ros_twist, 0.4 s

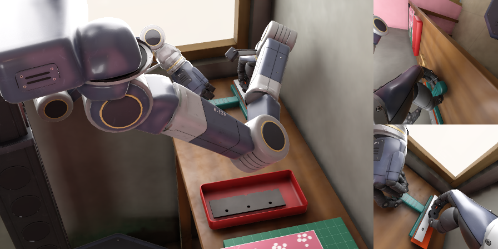R 507 85 865, -2 -1 -100, 14 99 -1, 22, tips 16 29 124, 24 66 125, 6 65 125, -10 43 56, -22 42 51. L 399 115 822, 65 2 -76, 10 99 11, 26, tips 16 -25 124, 24 -67 125, 6 -66 125, -10 -43 56, -22 -42 51. Base. Camera -40 -807 1638, 28 70 -66, 92 -40 -3

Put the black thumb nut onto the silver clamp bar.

right_twist: {linear: {x: 0.001, y: 0.025, z: 0.001}, angular: {x: 0.01, y: 0.00, z: 0.40}}
right_gripper: {position: 0.007}
right_thumb: {thumb_x: 0.000, thumb_y: 0.000, thumb_z: 0.000}
right_index: {index_x: 0.000, index_y: 0.000, index_z: 0.000}
right_middle: {middle_x: 0.000, middle_y: 0.000, middle_z: 0.000}
right_ring: {ring_x: 0.000, ring_y: 0.000, ring_z: 0.000}
right_little: {little_x: 0.000, little_y: 0.000, little_z: 0.000}
left_twist: {linear: {x: 0.000, y: 0.001, z: 0.000}, angular: {x: 0.00, y: 0.00, z: 0.00}}
left_gripper: {position: 0.012}
left_thumb: {thumb_x: 0.000, thumb_y: 0.000, thumb_z: 0.000}
left_index: {index_x: 0.000, index_y: 0.000, index_z: 0.000}
left_middle: {middle_x: 0.000, middle_y: 0.000, middle_z: 0.000}
left_ring: {ring_x: 0.000, ring_y: 0.000, ring_z: 0.000}
left_little: {little_x: 0.000, little_y: 0.000, little_z: 0.000}
cmd_vel: {linear: {x: 0.000, y: 0.000}, angular: {z: 0.000}}
